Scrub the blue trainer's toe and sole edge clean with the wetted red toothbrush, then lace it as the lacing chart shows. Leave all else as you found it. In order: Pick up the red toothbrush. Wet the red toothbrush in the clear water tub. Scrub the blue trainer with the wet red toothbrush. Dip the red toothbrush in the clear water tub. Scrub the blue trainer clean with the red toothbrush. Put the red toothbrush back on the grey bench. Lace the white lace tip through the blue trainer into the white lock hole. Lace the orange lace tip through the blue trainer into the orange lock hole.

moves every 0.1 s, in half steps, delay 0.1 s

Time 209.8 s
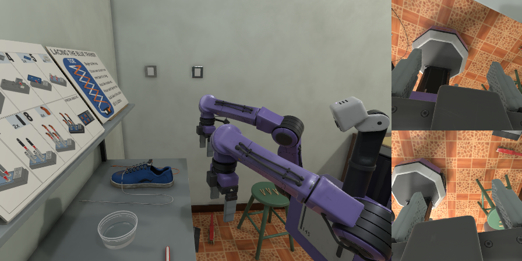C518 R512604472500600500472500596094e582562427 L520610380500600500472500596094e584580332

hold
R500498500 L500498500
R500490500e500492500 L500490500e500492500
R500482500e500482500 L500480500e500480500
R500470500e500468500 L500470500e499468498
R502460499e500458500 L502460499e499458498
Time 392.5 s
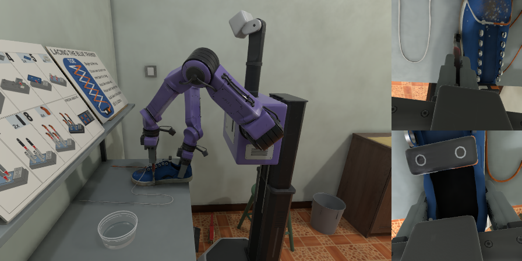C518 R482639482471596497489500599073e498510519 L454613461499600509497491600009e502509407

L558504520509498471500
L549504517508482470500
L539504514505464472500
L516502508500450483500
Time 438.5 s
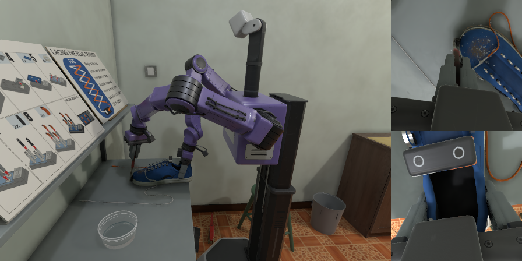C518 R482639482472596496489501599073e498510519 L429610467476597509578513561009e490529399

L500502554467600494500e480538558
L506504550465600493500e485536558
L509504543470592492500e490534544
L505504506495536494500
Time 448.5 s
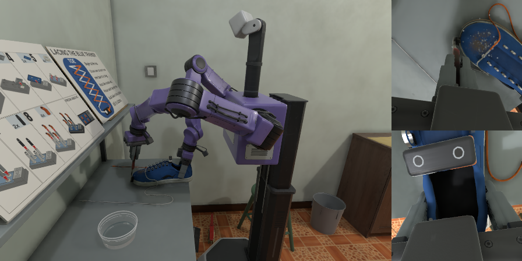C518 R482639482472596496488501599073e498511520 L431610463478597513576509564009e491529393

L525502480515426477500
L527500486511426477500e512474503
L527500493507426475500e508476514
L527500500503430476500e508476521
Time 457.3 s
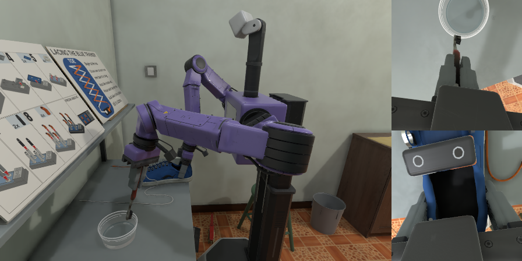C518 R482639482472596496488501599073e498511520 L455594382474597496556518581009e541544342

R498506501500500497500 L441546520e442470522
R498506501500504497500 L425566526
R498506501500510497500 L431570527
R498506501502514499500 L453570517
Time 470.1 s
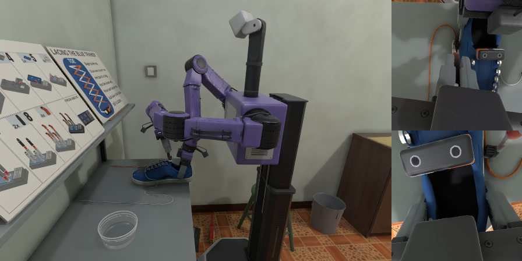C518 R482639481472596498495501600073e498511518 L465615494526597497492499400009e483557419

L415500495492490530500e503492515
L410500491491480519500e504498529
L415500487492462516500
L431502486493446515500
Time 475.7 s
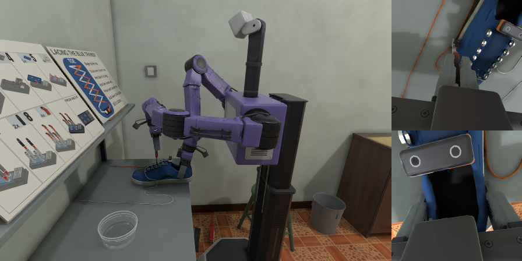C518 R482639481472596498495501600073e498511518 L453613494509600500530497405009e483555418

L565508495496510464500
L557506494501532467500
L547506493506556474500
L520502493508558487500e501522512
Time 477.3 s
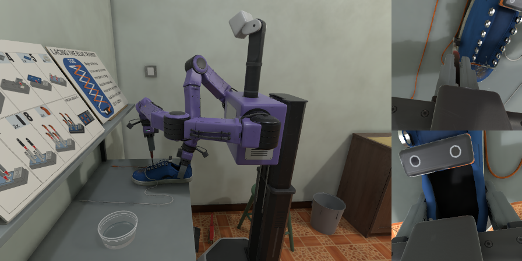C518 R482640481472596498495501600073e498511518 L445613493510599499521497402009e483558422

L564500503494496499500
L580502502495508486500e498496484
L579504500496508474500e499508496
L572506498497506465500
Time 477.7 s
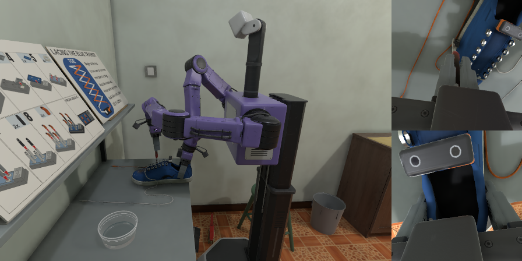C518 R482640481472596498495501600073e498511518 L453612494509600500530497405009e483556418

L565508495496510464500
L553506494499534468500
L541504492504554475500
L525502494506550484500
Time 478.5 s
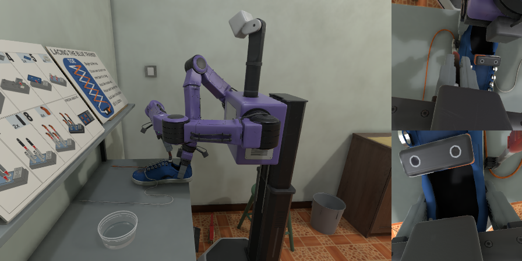C518 R482640481472596498495501600073e498511518 L468613494532595497499498400009e483560418

L490500497497512502500
L479498498499520508500e502506513
L462498498498518518500
L444498498495508528500
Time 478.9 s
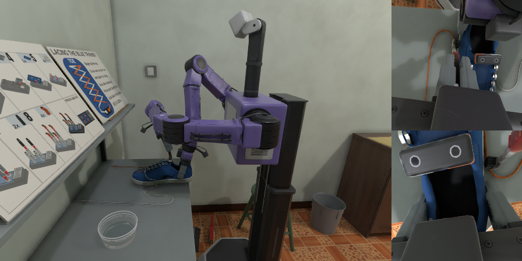C518 R482640481472596498495501600073e498511518 L467613494532595497494499400009e483561419

L432498497494498533500
L424498498494494536500
L415498495495488528500
L409500494494480519500e504496529
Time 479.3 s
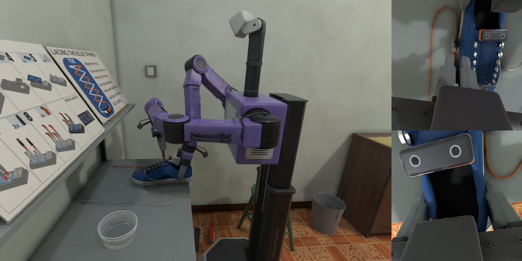C518 R482640481472596498495501600073e498510518 L458612494517598496492498400009e483560420

L416500489493462515500
L435502488493448515500
L470500492494442509500
L502500499495448503500
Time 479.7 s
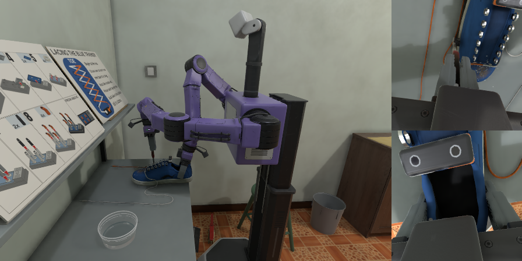C518 R482640481472596498495501600073e498511518 L445612494510600498510497401009e483559423

L534500503495472503500e497490482
L564500503494496499500e496494481
L578502503495508486500e500502486
L579502500499510474500
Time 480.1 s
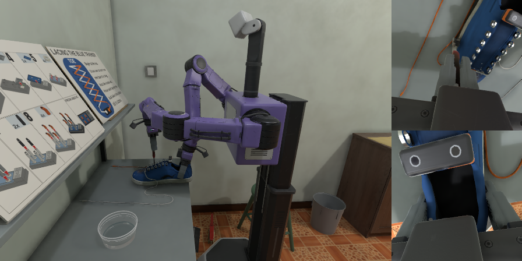C518 R482640481472596498495501600073e498510518 L449612494508600499530497405009e483557420

L571506496497508465500
L565508495496510464500
L557506494501532467500
L547506493505554472500e502522513
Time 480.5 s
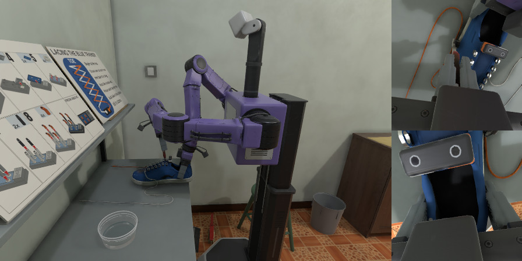C518 R482640481472596498495501600073e498511518 L462613494522597499523494403009e482559418

L518502494507558485500e504522512
L490500497504544502500
L464498498499524516500
L444498498497508527500
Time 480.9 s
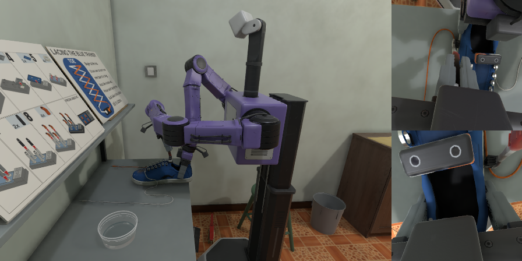C518 R482640481472596498495501600073e498511518 L467613494532595496494498400009e483562419

L430498499496500535500
L423498496496496535500e500490507
L415498495494490529500e501492519
L411500493493480517500e505496528
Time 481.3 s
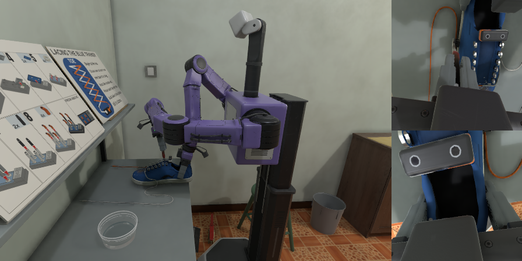C518 R482640481472596498495501600073e498511518 L458613494517599496492497400009e483561420

L420500491492466513500e504492529
L440502492493458510500
L462502505494466509500
L474500519496480508500
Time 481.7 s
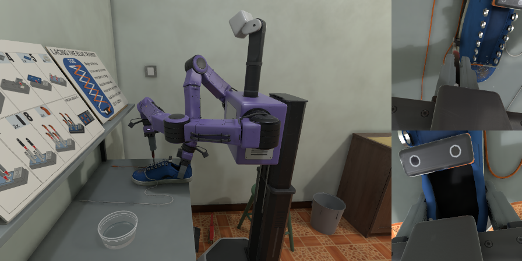C518 R482640481472596498495501600073e498511518 L446612494510599497508496400009e483561424

L482500520496492508500
hold
hold
L497500502
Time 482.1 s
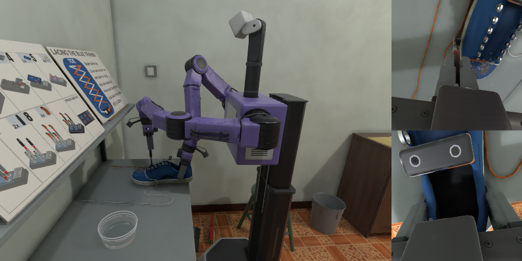C518 R482640481472596498495501600073e498511518 L443612496508600496517494402009e484560428

hold
hold
L504450502498472518500
L507406493498444536500e495424452
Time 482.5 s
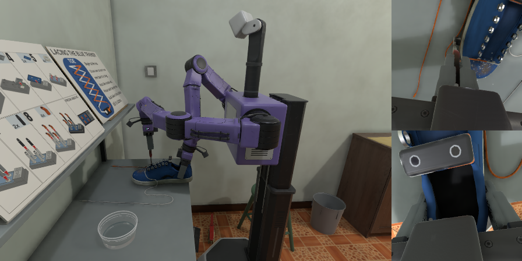C518 R482640481472596498495501600073e498511518 L443612496508600496517495402009e484560428

L498390452498420536500e496412422
L484416406502414520500e499430402
L472448362506410505500e504450379
L475470341508410497500e515460363
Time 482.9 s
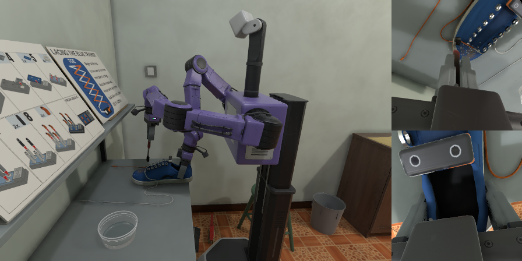C518 R482640481472596498495501600073e498511518 L443597490491599495553501415009e483547417

L486482330508410497500e527468355
L500488328507412500500e542472352
L510492325507412507500e558478348
L520496326510412510500e574482349
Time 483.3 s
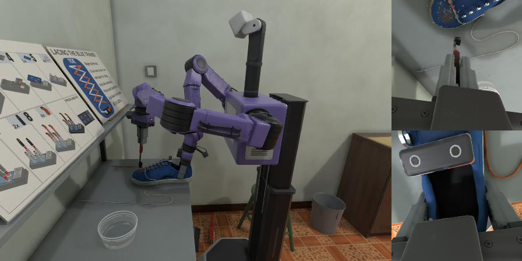C518 R482640481472596498495501600073e498511518 L440592462492600496588505453009e487541392

L526498326509412513500e590490351
L530498326509412513500e600500364
L531500327511412512500e611510376
L531500327511412512500e619518388
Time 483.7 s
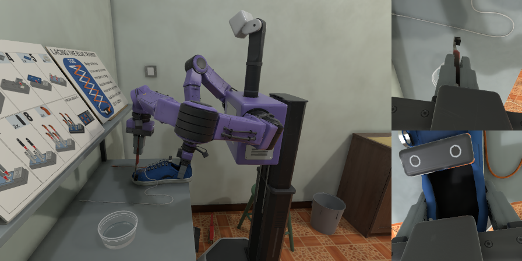C518 R482640481472596498495501600073e498511518 L444591433486599497599514503009e501539367

L534500328514412512500e627530399
L534500328515412514500e633542412
L536502327518412514500
L534502335518418512500
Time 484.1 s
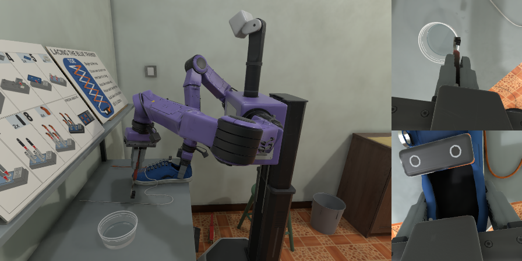C518 R482640481472596498495501600073e498510518 L450591404479598497583520552009e523544348

L525502384513442508500
L513502439505468504500
hold
hold
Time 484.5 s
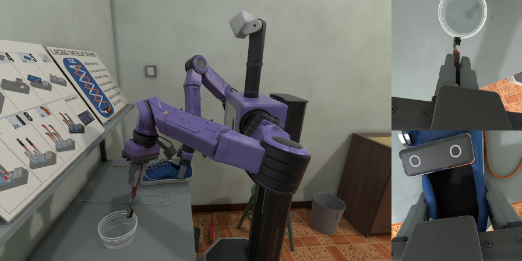C518 R482640481472596498495501600073e498511518 L455591382474597497557518580009e540551341

hold
hold
hold
hold
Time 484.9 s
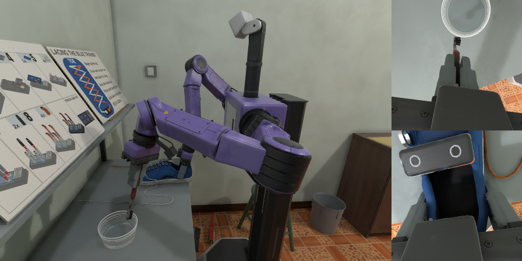C518 R482640481472596498495501600073e499511518 L455591381474596495556519581009e540551341

hold
L498500501
hold
hold
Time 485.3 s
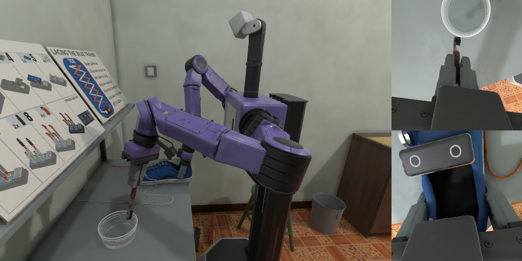C518 R482640481472596498495501600073e499511518 L455591381474597495556519581009e540551341

L469524515
L442550529
L425572536
L428576534
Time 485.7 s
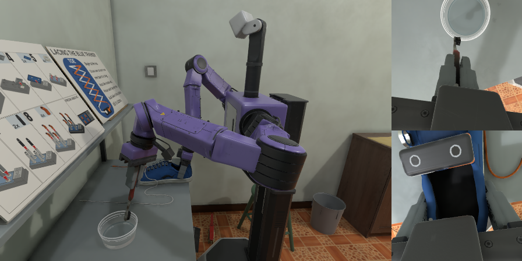C518 R482640481472596498495501600073e498511518 L452594383475597495555518581009e536550342

L449574525
L469572515
L483570507e485518503
L490566500e493520500
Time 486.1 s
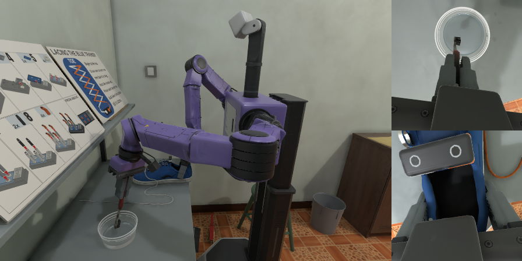C518 R482640481472596498496501600073e499511518 L442607388475597495556518581009e527549346

L490544493e497516500
L489522488e496512501
L499508506e502502499
L511506522
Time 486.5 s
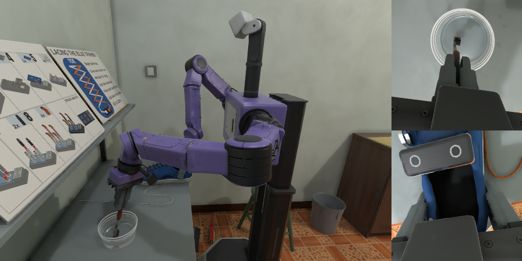C518 R482640481472596498496501600073e499511518 L441615387474597496556519581009e525552346

L510504520
L500496503
L493470493
L493440493502500499500
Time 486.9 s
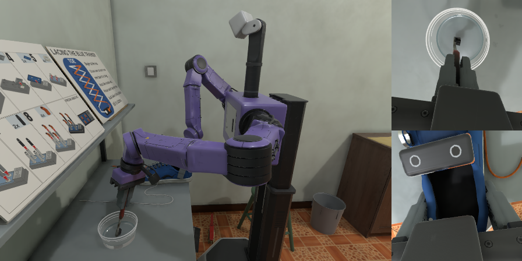C518 R482640481472596498496501600073e499511518 L442616389474596495556519581009e525552346

L497416500
L500404507
L495402541498506501500e484472512
L486406579498514504500
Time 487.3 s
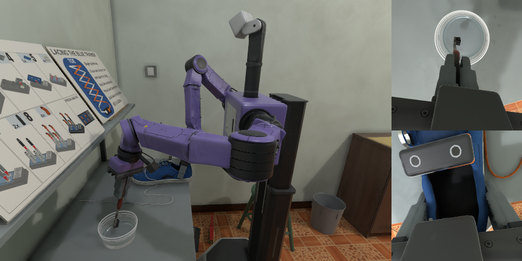C518 R482640481472596498496501600073e499511518 L442604388474597496556518581009e527548346

L480430613496524505500
L480460630495528506500
L484500639495534506500e432480549
L486530645495536506500e426492555
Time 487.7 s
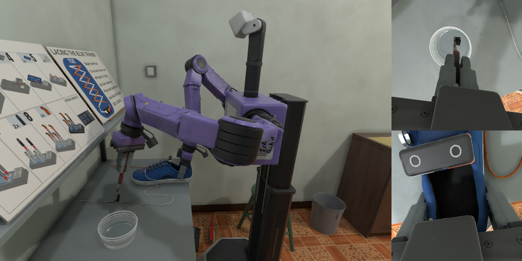C518 R482640481472596498496501600073e498510518 L439590404471596497564521574009e519542351

L486548648495540503500e421502564
L484554649497540502500e419506573
L481554649496542498500e417512584
L476554648497540495500e418516596
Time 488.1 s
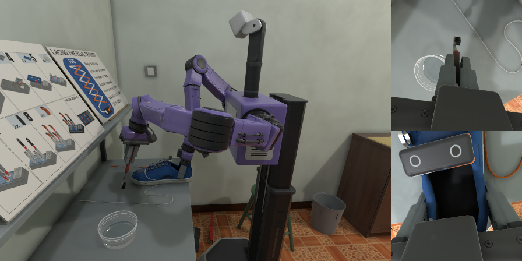C518 R482640481472596498496501600073e499510518 L437596428469595500578525558009e505541362

L467552647498538494500e423524605
L459548645498536494500e428530616
L448546643499532498500e437534624
L445542636500528500500e448538623
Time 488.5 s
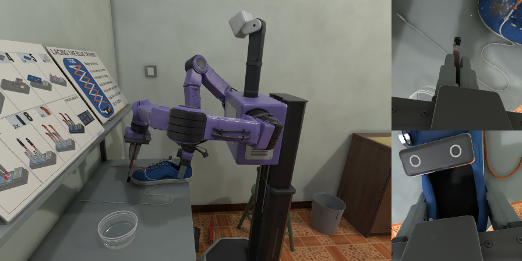C518 R482640481472596498496501600073e499510518 L432605453473596505590523538009e491544380

L458530596501518502500
L476516549501510502500
L491506514
hold
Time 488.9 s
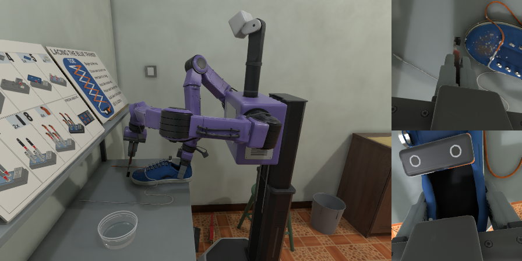C518 R482640481472596498496501600073e499510517 L425610471474596507594523526009e485549397

hold
hold
hold
L498516504
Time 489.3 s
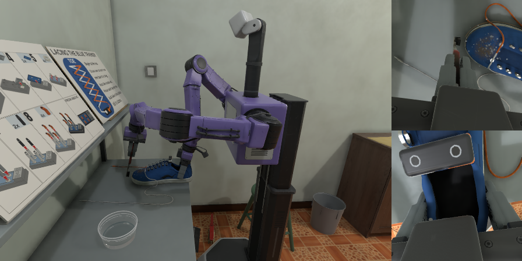C518 R482640481472596498496501600073e499510518 L425610471474596508594523526009e485549397

L500526507499502498500
L506526508498502494500
L508514511496508491500
L507506530477540492500
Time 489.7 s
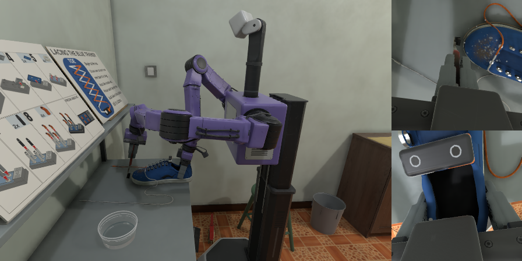C518 R482640481472596498496501600073e499510518 L425613472475597508594522525009e484550398

L504504554457576494500e488510600
L503504562452596495500e490512610
L507504561458600493500e496520594
L512502548469598491500e500520562
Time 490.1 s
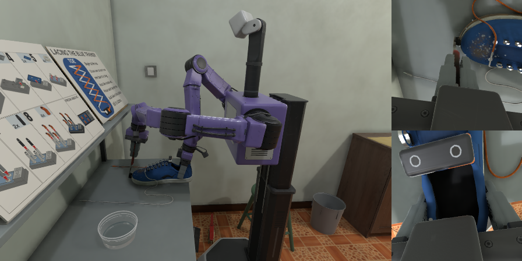C518 R482640481472596498496501600073e499510518 L426614478479598497597520488009e483551410

Re490510503 L518502542475596489500e502518548
L524504537477590489500e501516536
L528504536480582490500e503512528
L532504534483574487500e503510525
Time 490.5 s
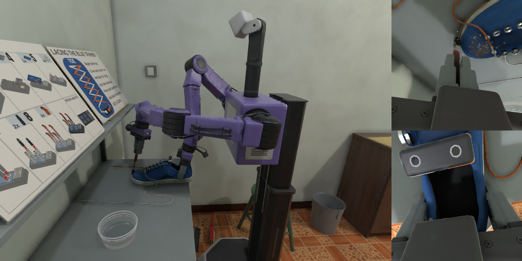C518 R482640481472596498496501600073e498511518 L429614486481598491576509435009e483554420

L532502531487566485500e503512525
L533498525492560479500
L535498522499556474500
L538498515502552472500
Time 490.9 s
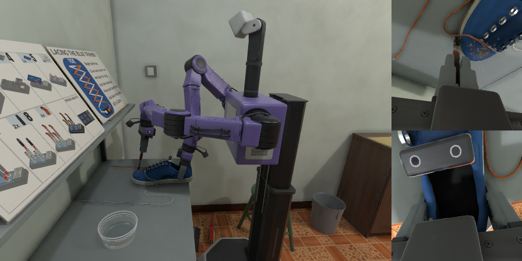C518 R482640481472596498496501600073e498511518 L435614491485598490543497410009e483556423

L540500511503550473500
L546498509503548476500
L553500506502546479500e497516492
L568500505501540484500e496514484
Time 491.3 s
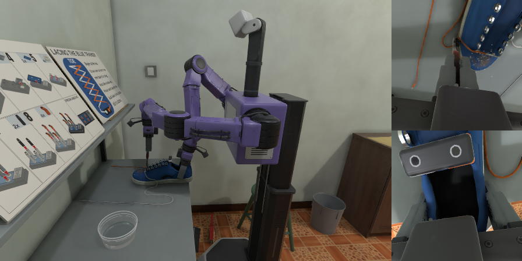C518 R482640481472596498496501600073e498511518 L442614494497600494513495401009e483558423

L576502502499532488500e497508475
L567500501497520490500e499502481
L549500499499508488500
L517502500498490494500
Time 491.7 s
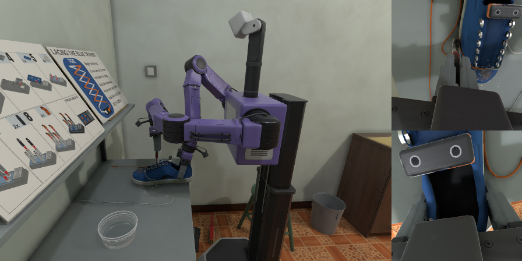C518 R482640481472596498496501600073e498511518 L453614495503600496492496400009e483560419

L489504498496476501500
L457504499496472505500
L433502496495474506500
L428502495495476506500
